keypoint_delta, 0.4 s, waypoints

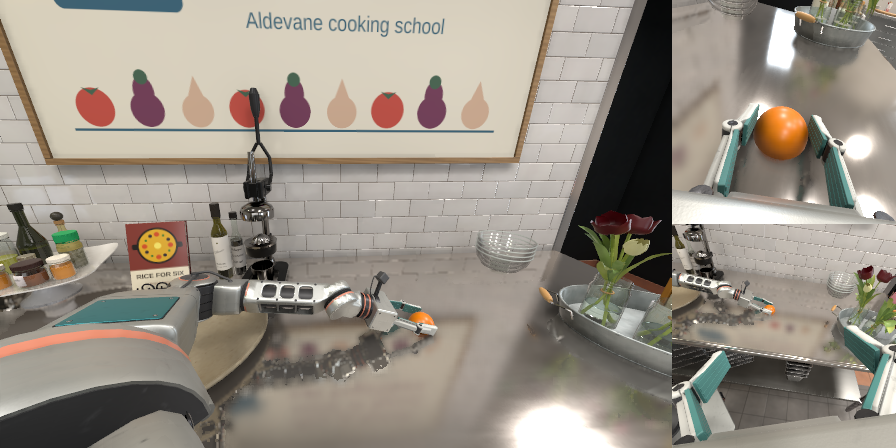R 404 65 -54, -12 44 89, 92 -28 26, 144. L 245 460 523, 91 37 17, 18 0 -98, 68. Camera 482, 0 32 95, 100 0 0

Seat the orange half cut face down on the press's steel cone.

R500500500496501499504499501 L488446505499501503501501495
